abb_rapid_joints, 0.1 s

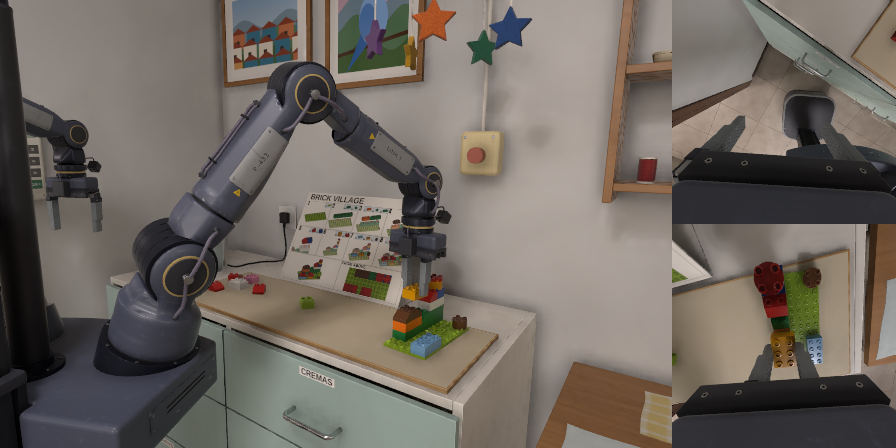R joints 40 22 -10 83 -11 61 -12, 348 -576 115, 0 1 -100, -54 -84 0, 30. L joints -18 2 -15 111 -21 69 11, 358 259 213, 0 0 -100, 0 -100 0, 110. Torso joints 536. Base. Camera -544 -595 400, 96 21 -17, 21 -98 0
T_ROB_R: MoveAbsJ [40.5,21.9,-9.8,83.2,-10.6,60.7,-12.4], vmax, fine, tool0;
T_ROB_R: g_MoveTo 30.4;
T_ROB_L: MoveAbsJ [-17.6,1.8,-14.7,111.3,-21.0,69.4,10.7], vmax, fine, tool0;
T_ROB_L: g_MoveTo 110.0;
Set_torso [536.4];
Set_base [0.0,0.0,0.0];

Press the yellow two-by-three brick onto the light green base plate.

T_ROB_R: MoveAbsJ [46.2,27.4,-9.8,76.1,-8.3,60.6,-20.5], vmax, fine, tool0;
T_ROB_R: g_MoveTo 0.4;
T_ROB_L: MoveAbsJ [-17.6,1.8,-14.7,111.2,-21.0,69.4,10.8], vmax, fine, tool0;
